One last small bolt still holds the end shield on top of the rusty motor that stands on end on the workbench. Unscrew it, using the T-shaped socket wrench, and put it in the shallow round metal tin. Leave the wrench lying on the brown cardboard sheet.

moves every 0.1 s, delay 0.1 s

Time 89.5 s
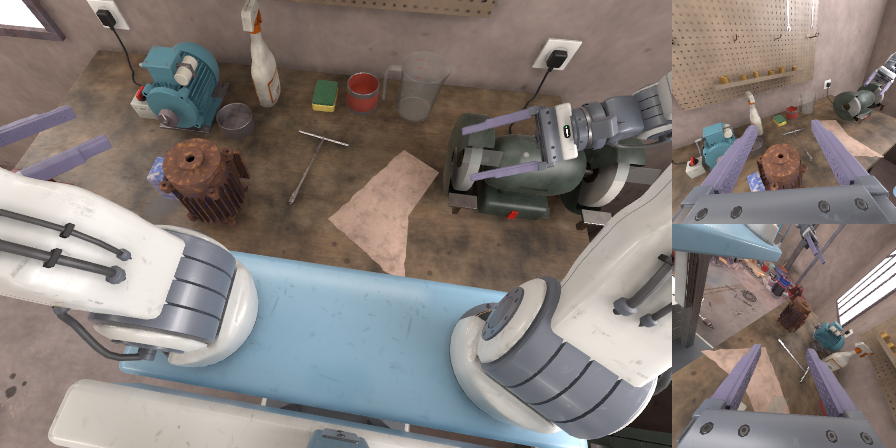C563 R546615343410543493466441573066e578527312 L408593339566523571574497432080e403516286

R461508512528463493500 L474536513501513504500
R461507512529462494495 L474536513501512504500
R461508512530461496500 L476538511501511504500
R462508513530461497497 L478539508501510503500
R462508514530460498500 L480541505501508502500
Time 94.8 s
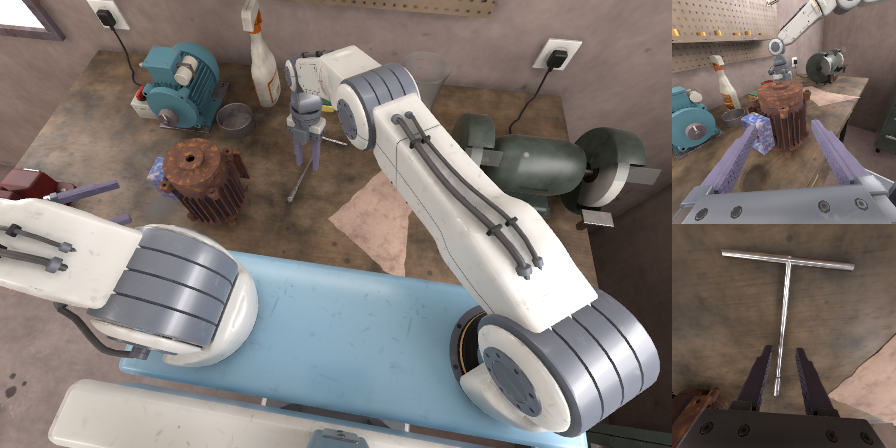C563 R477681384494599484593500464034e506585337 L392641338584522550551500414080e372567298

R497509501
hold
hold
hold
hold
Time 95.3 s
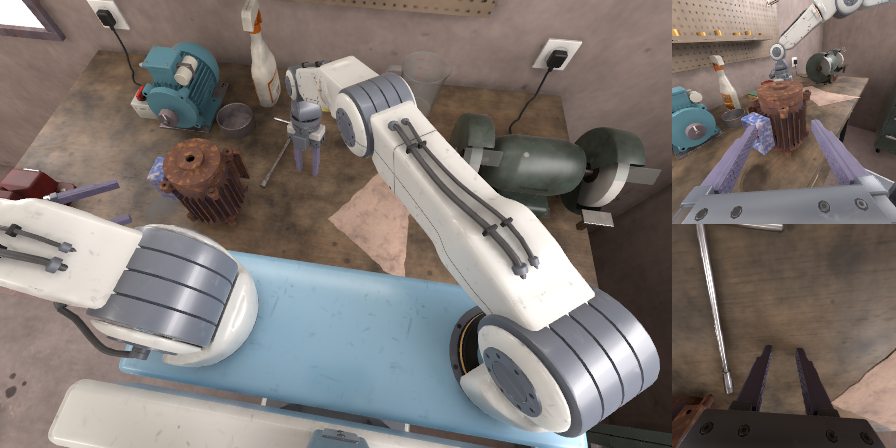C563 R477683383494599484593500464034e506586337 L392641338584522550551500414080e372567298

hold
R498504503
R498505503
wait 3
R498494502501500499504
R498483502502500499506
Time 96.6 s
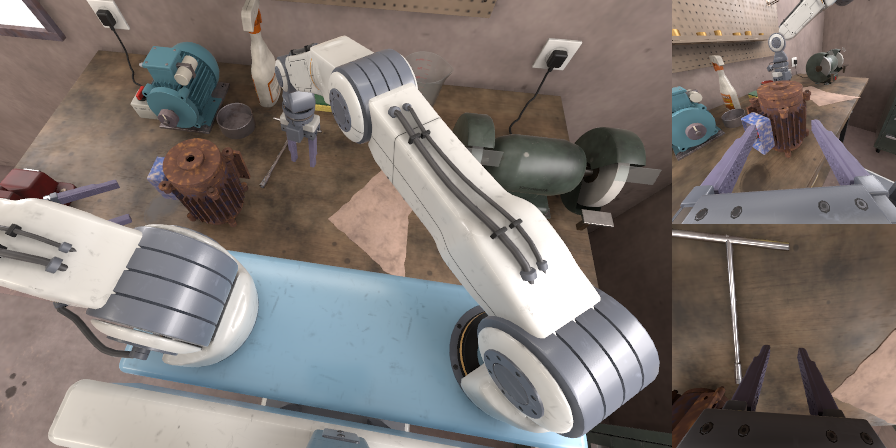C563 R474674387498600495593500464040e502576334 L392641338584522550551500414080e372567298

R469499529518500493500
R468500530519500493500
R468502530518500494500
R472512526516500495500
R478522521513500497500
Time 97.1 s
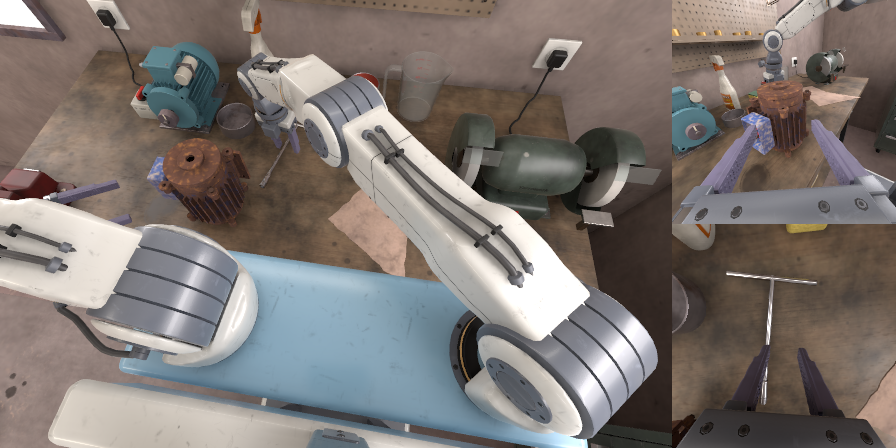C563 R463673397508598519593500464040e494588329 L392641338584522550551500414080e372567298

R485527515509500498500
R490525510506500499500
R493521508
R494516506502500500500
R495512506
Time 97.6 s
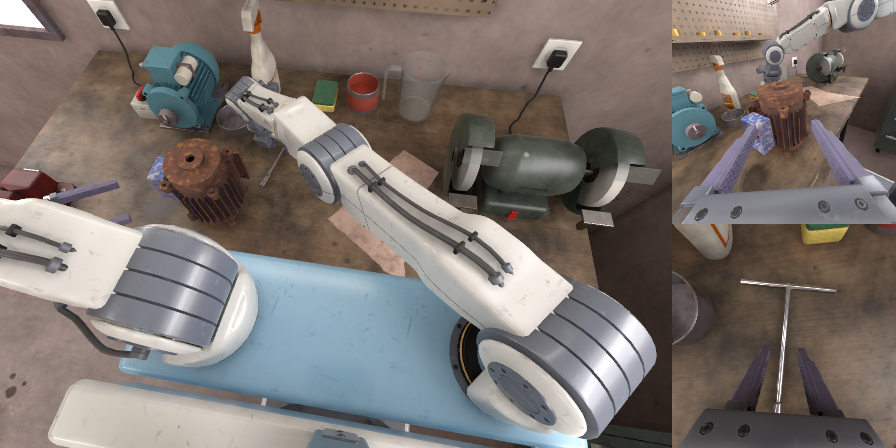C563 R460682400510595529593501464040e493601326 L392641338584522550551500414080e372567298

hold
hold
hold
hold
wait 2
R494503506500500500460
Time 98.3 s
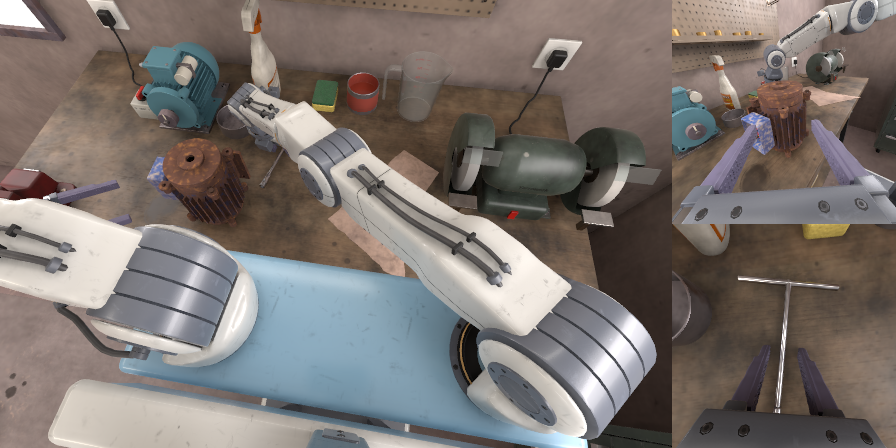C563 R460683400510595530593502464040e493601326 L392641338584522550551500414080e372567298

hold
hold
hold
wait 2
R496502506
R496500506499500499500
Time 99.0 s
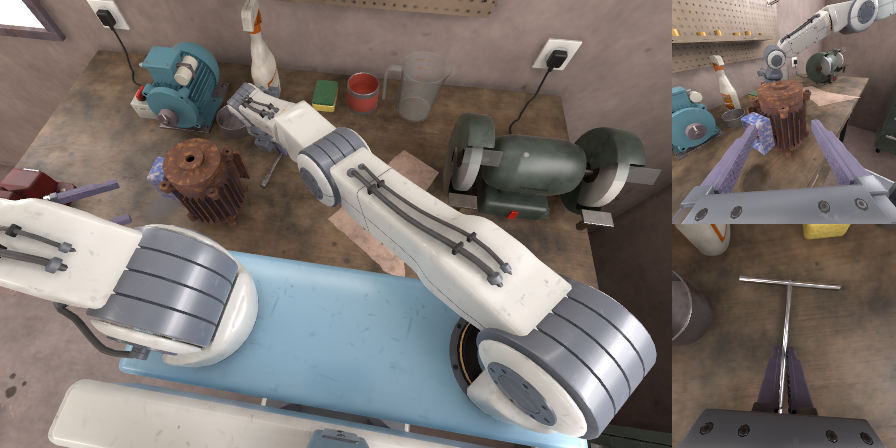C563 R459683400510595530593502464008e493600326 L392641338584522550551500414080e372567298

R497497505499500498500
R498494505498500498500
R500490504498501498500
R503486502497501497500
R507481499496502496500
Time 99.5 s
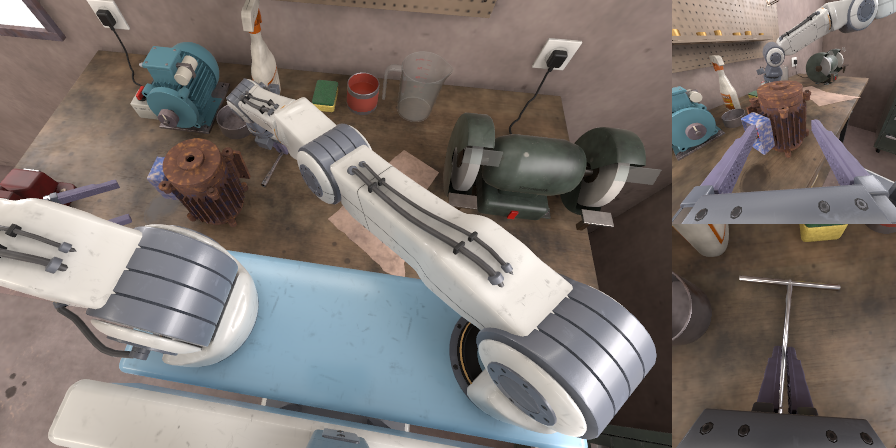C563 R461680399512595528593499464007e493596327 L392641338584522550551500414080e372567298

R511476496496502496500
R515474494495502496500
R519473491495502496500
R521474488494507497500
R523476485493516500500
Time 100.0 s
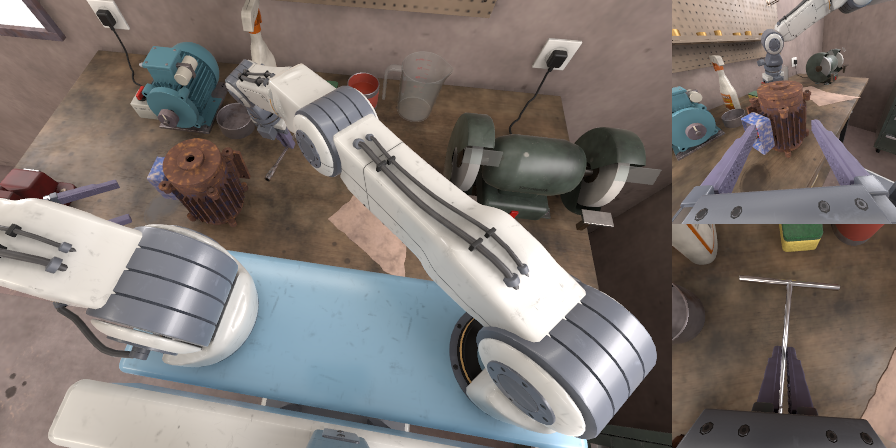C563 R467670396517596521592492461007e493579329 L392641338584522550551500414080e372567298

R523477484491525504500
R522478482490531507500
R519476480489535508500
R515475478488537508500
R508474476487539508500
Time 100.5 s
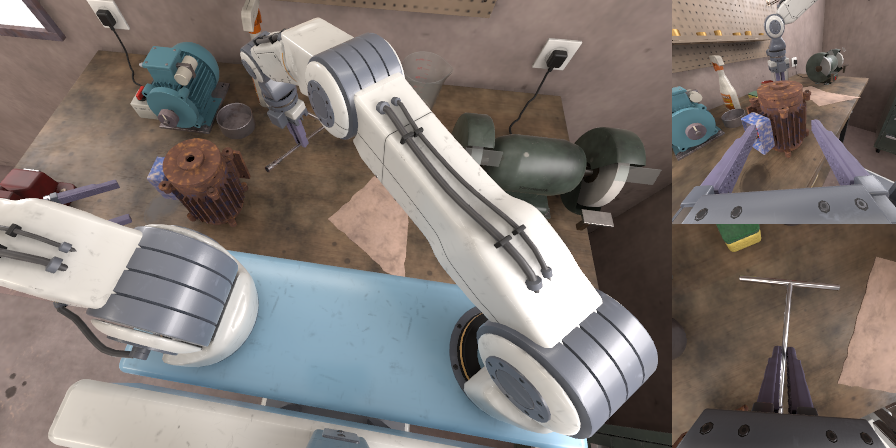C563 R477661388514599503572492431007e500565331 L392641338584522550551500414080e372567298

R501473475486540509500
R494472474484540509500
R488472473483540509500
R483473473481541509500
R480473474479541509500
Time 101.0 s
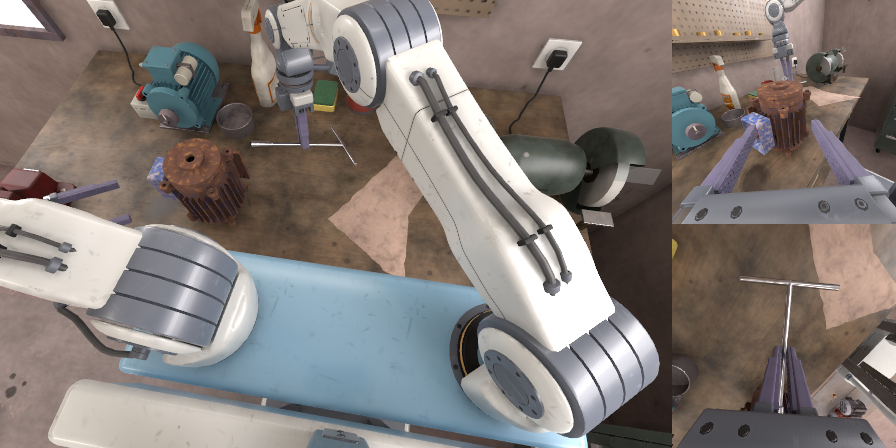C563 R477650377496598479527481406007e507557332 L392641338584522550551500414080e372567298

R478474474476540508500
R477473474473540507500
R477473474470539506500
R477472474468538506500
R477471475466536505500
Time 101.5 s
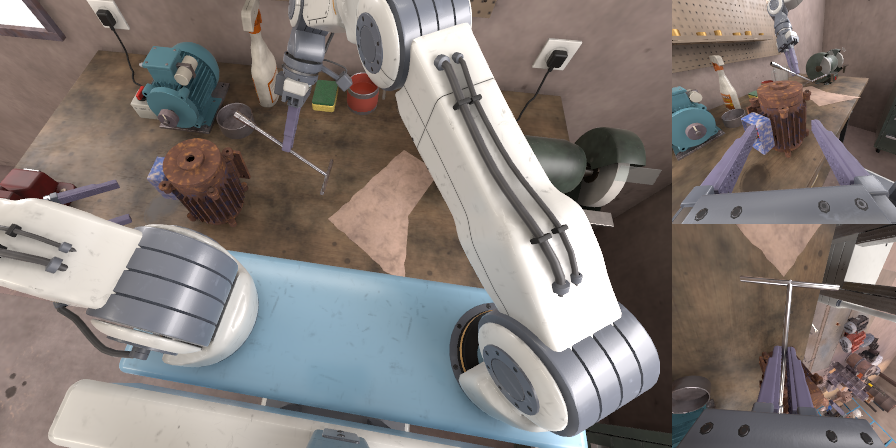C563 R468639366467584456478448417007e512554334 L392641338584522550551500414080e372567298

R477470475463534504500
R477469476460532504500
R478469476458530503500
R478469476456527503500
R479469477455525502500
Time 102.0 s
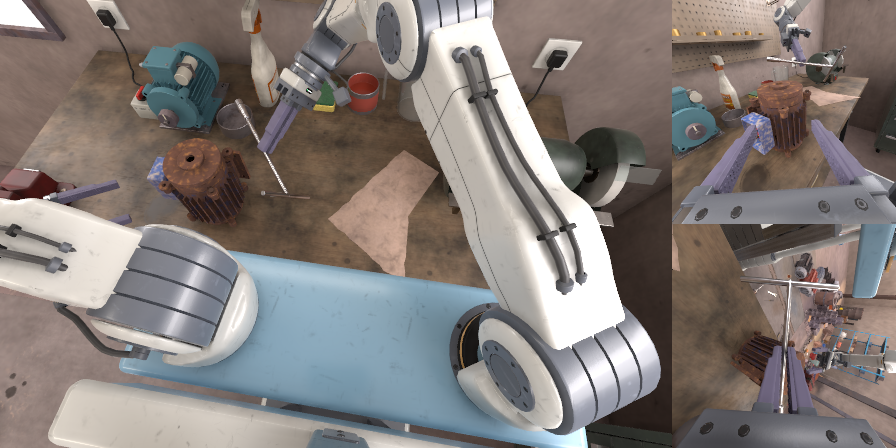C563 R460627355438553442454416472008e516554335 L392641338584522550551500414080e372567298

R479469478454522502500
R480469479454519501500
R480469479454517501500
R481469479454514501500
R481470480456512500500
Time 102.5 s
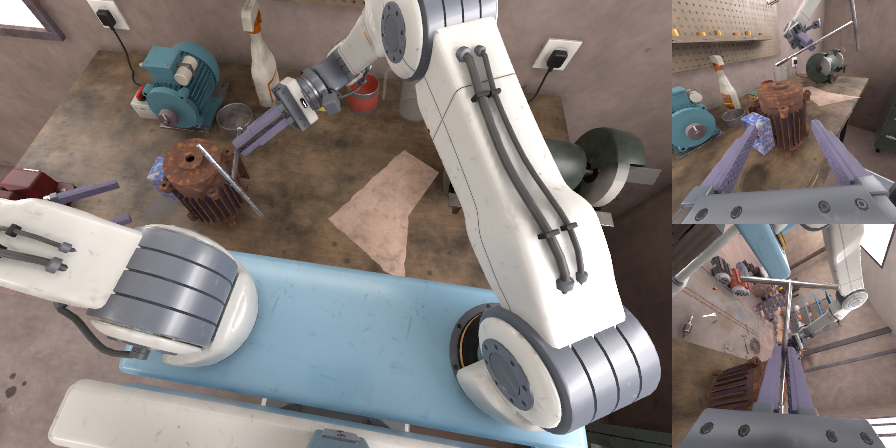C563 R451613345419509443458422547008e516554335 L392641338584522550551500414080e372567298

R481471480458509500500
R480474481461506500500
R477479480463504501500
R477487484467502501500
R477496488470502501500
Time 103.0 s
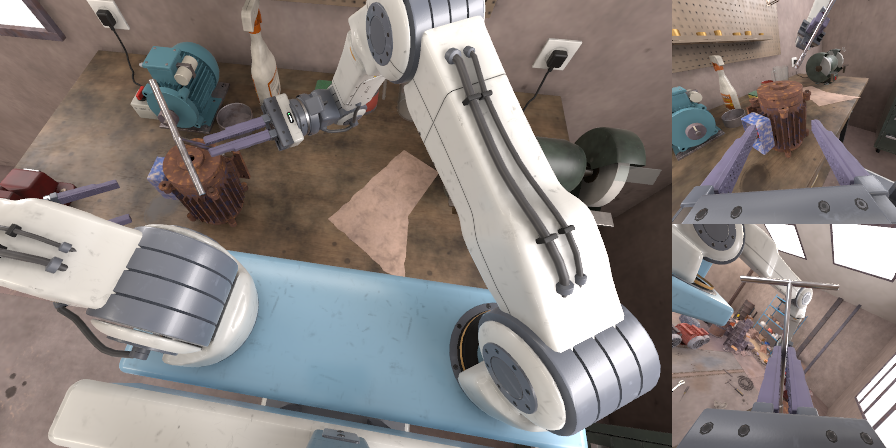C563 R444603338414482453465455582008e510553333 L392641338584522550551500414080e372567298

R481503493476501501500
R485506496485500501500
R489508498
R491507499498499500500
R492507500500499500500
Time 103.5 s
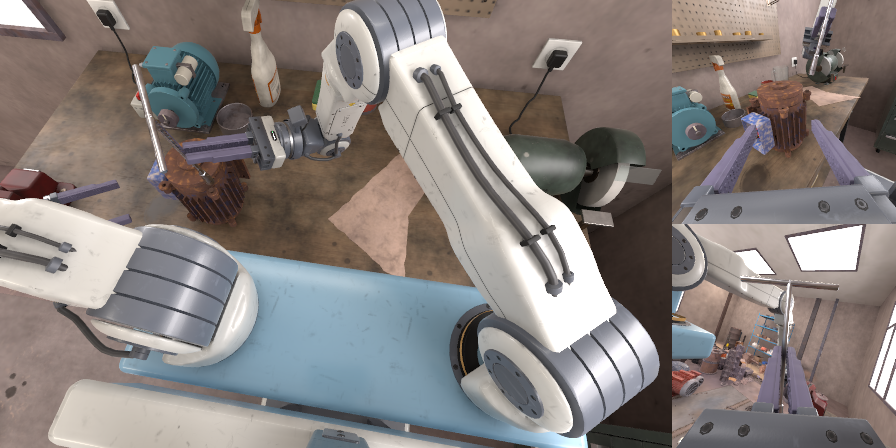C563 R438603335414469460466477591008e505559332 L392641338584522550551500414080e372567298

R493506500
R495506500501499501500
hold
hold
R498501501
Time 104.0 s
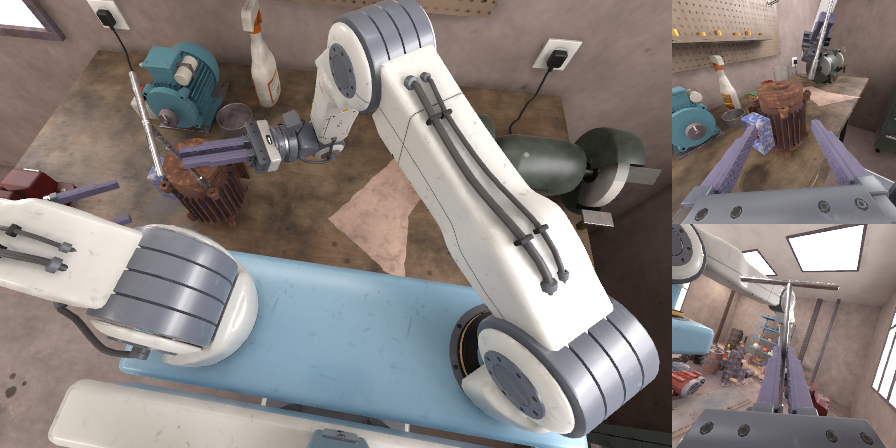C563 R436605335415469458465476590008e504561332 L392641338584522550551500414080e372567298

hold
hold
R498508502
R498516503
R498519503
R499518502
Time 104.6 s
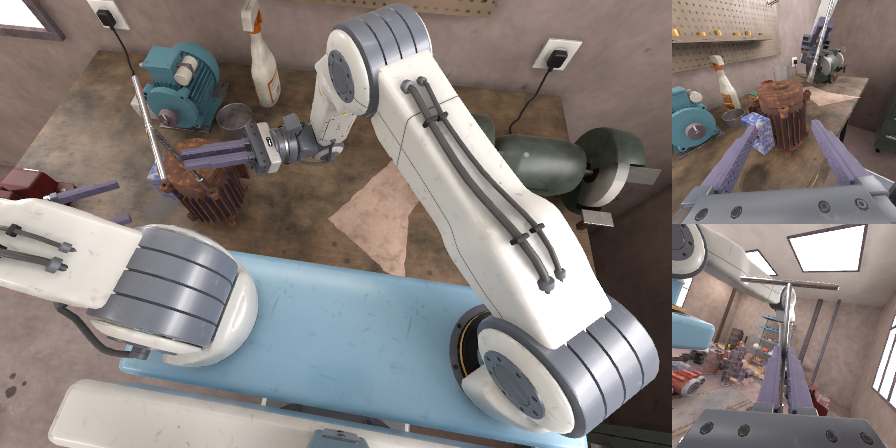C563 R436609336415469458465476590008e503564333 L392641338584522550551500414080e372567298

R499513501
R499511501
R498507501
R498505502
R497503502
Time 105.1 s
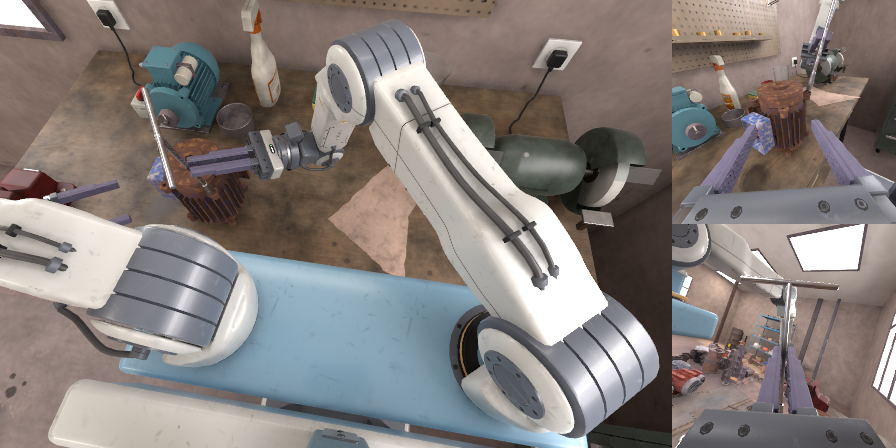C563 R436612336415469458465476590008e503567334 L392641338584522550551500414080e372567298

R497503503
R497502503
R497502503
R497501504
R497501504
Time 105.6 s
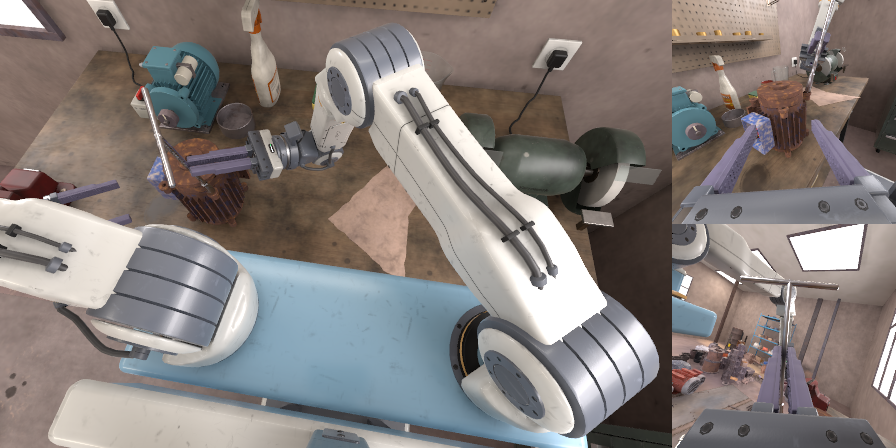C563 R436613337415469458465476590008e503568334 L392641338584522550551500414080e372567298

R497501505499500500500
R497501506498500499500
R496501508495500498500
R495501510493501497500
R494502511491501496500
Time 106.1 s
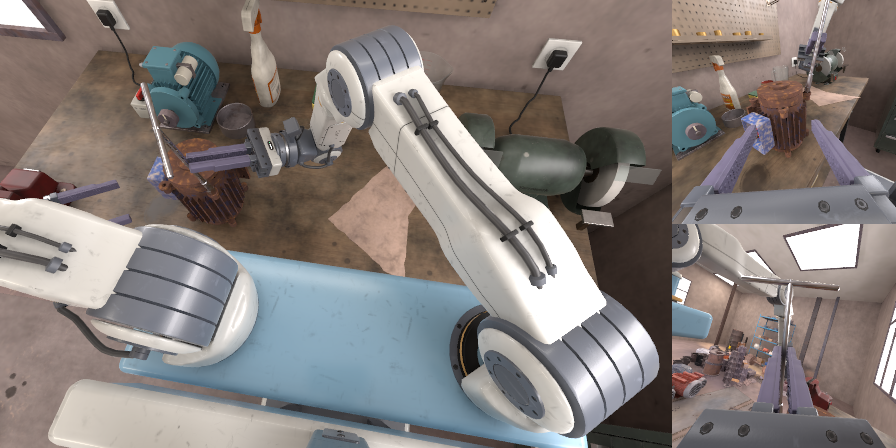C563 R435613339414468460464482591008e503569334 L392641338584522550551500414080e372567298

R494502511490501496500
R494502510490500496500
R495503509491500497500
R495503508492500497500
R496503507494500498500
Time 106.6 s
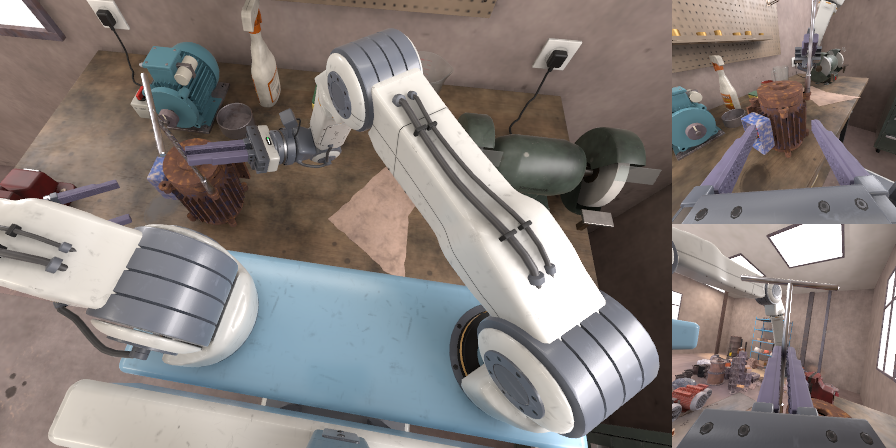C563 R433613343412468465464496593008e503570334 L392641338584522550551500414080e372567298

R497502505496500498500
hold
hold
hold
hold
R498502500500500500533
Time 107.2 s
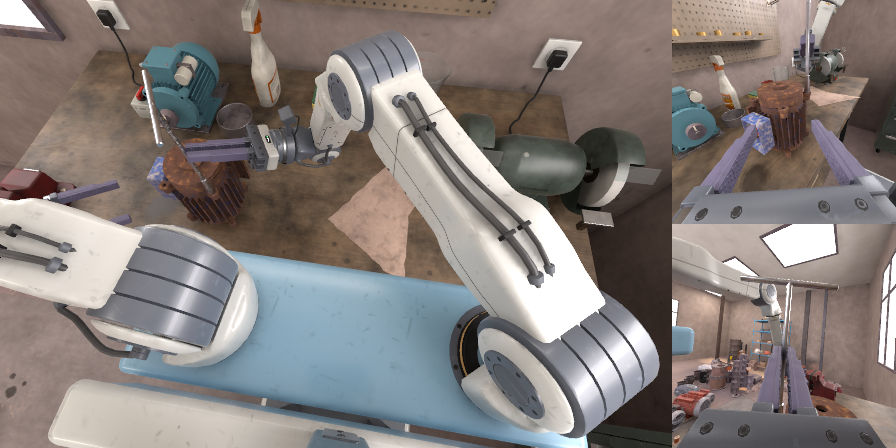C563 R433613344412468466464500593008e503571334 L392641338584522550551500414080e372567298

R498501501500500499500
R500498502497502497500
R503494504495503495500
R507490505496503495500
R509487505500502497500
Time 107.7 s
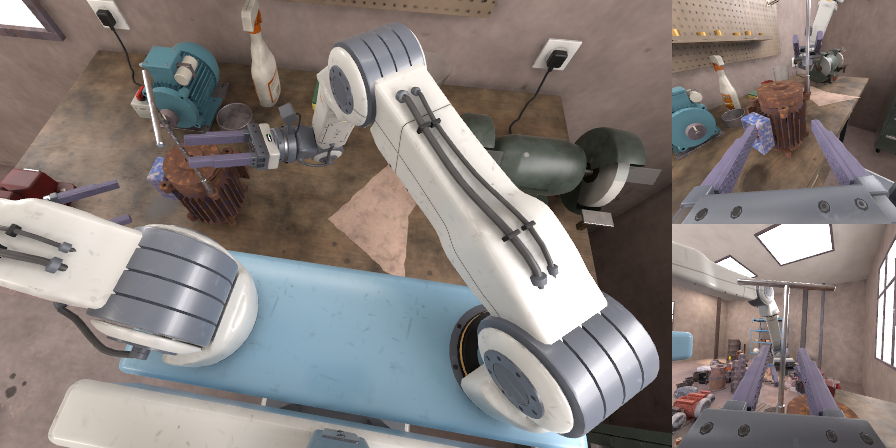C563 R434611345410470469466505594041e505566334 L392641338584522550551500414080e372567298

R511484503507498498500
R512481500516494500500
R513478497523489500500
R513477495529486500500
R513477494534484499500
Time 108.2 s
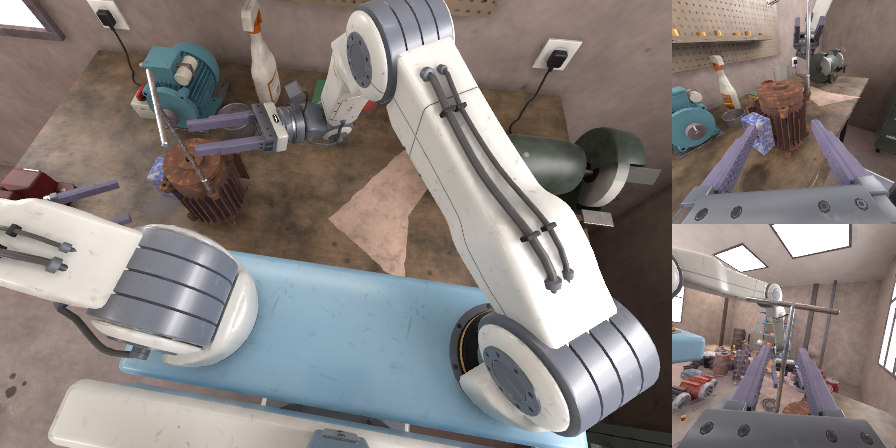C563 R439603344413479456458486590041e509557334 L392641338584522550551500414080e372567298

R513478493537482499505 L497502501500501501500
R514479493541480499500 L497504505499504502500
R515479494543479498504 L496506510499507505500
R515480496545478497500 L495509516498512507500
R515481497546477496505 L494511519498515509500
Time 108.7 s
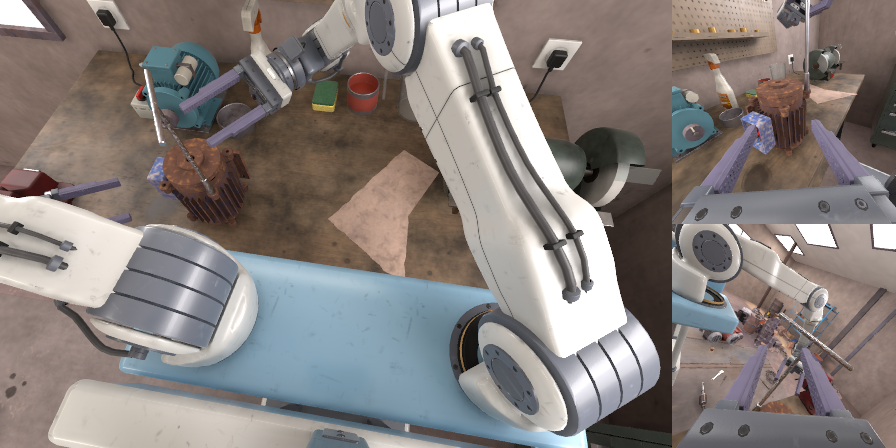C563 R446594341428513432437445555050e512545330 L391642341586526544545501411080e373567301

R515482498546475495500 L493513522498518510500
R516481499546474494504 L492514523498519511500
R516480501545474493500 L492513524498519511500
R515480502544473493504 L492513524498519511500
R508481504542472493500 L491514525498519512500
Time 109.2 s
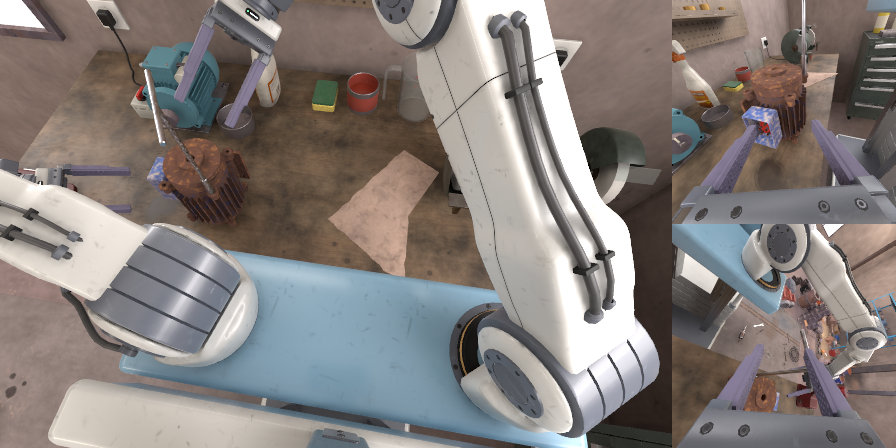C563 R452585340456562435424436490063e511531319 L389647349589540520520504402080e377573314

R499483505541471493505 L490514525498519512500
R487489506539470492500 L488514526498519512500
R478495507536469492504 L489514526498518511500
R472498508533470492500 L497517525498517510500
R469500509530471492504 L507521523498515509500
